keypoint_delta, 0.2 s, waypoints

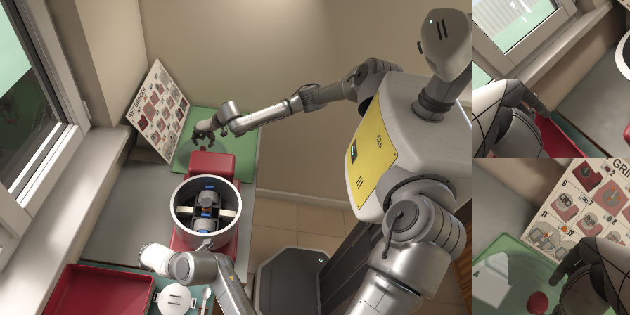R -67 1023 946, 0 100 0, -98 0 19, 27, tips 14 21 134, 16 81 135, 7 47 81, -11 44 72. L -158 898 349, -16 98 8, 88 17 -44, 60, tips 10 2 134, 16 -103 136, 7 -46 80, -11 -43 71. Base. Camera 1101, 6 76 65, 100 -8 0

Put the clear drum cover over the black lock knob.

R500501499504499499495499501t500500500i501500499m500500500r500500500 L500500500496499502504500498t500499500m500500500r500500500 B500500500
